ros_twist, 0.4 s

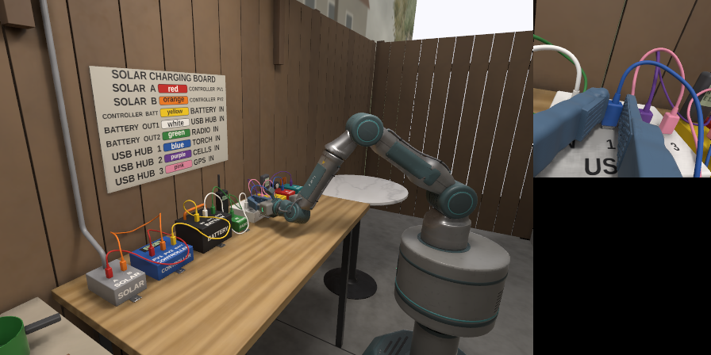R 690 334 73, 99 -10 -5, -10 -99 2, 16. Base. Camera -176 1206 513, 65 -71 -27, -74 -67 0

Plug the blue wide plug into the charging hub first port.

twist: {linear: {x: -0.001, y: 0.000, z: -0.031}, angular: {x: 0.00, y: -0.02, z: 0.00}}
gripper: {position: 0.000}
cmd_vel: {linear: {x: 0.000, y: 0.000}, angular: {z: 0.000}}
